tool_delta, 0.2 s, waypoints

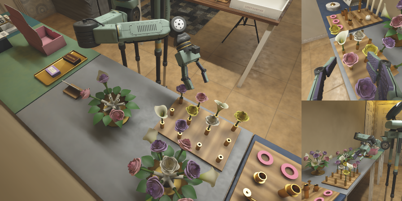R 183 555 523, 36 64 -68, -88 0 -47, 72. Base. Camera 737, -2 79 61, 100 3 0

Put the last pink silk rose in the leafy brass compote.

R496498511501500500500 B500500500
